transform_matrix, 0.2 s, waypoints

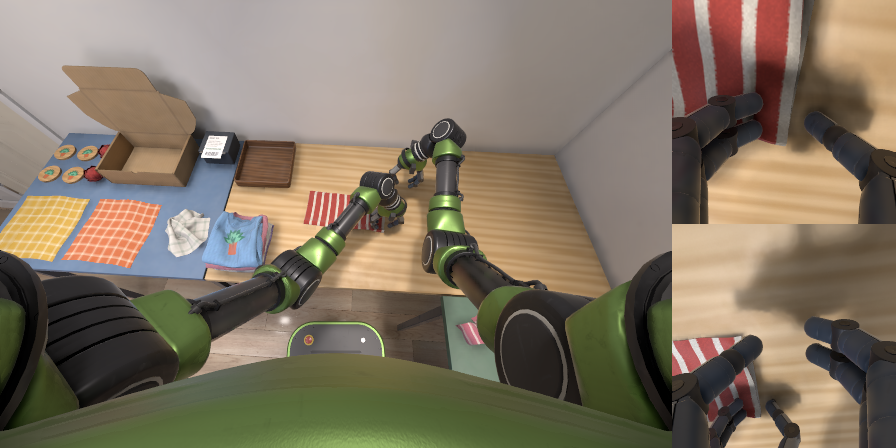R 646 -245 83, 0 0 -100, -12 -99 0, 31, tips 0 -25 145, 12 23 146, -12 24 147. L 508 -171 18, 0 6 -100, -11 -99 -6, 31, tips 0 24 145, 12 -24 146, -12 -24 146. Base. Head 0 63. Camera 97 -1 829, 45 0 -89, 0 -100 0
right matrix: 0.993 -0.121 -0.001 0.646 -0.121 -0.993 -0.002 -0.245 -0.001 0.003 -1.000 0.083; gripper: 0.031; thumb: 0.000 -0.025 0.145; index: 0.012 0.023 0.146; middle: -0.012 0.024 0.147
left matrix: 0.994 -0.105 0.001 0.508 -0.105 -0.992 0.063 -0.171 -0.006 -0.063 -0.998 0.018; gripper: 0.031; thumb: 0.000 0.024 0.145; index: 0.012 -0.024 0.146; middle: -0.012 -0.024 0.146
base: 0.000 0.000 0.000
head: 0.001 1.099

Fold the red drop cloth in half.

right matrix: 0.993 -0.121 -0.002 0.646 -0.121 -0.993 -0.002 -0.245 -0.002 0.003 -1.000 0.083; gripper: 0.032; index: 0.012 0.024 0.147
left matrix: 0.995 -0.104 0.000 0.508 -0.104 -0.992 0.071 -0.169 -0.007 -0.071 -0.997 0.014; gripper: 0.024; thumb: 0.000 0.021 0.146; index: 0.012 -0.019 0.146; middle: -0.012 -0.020 0.146
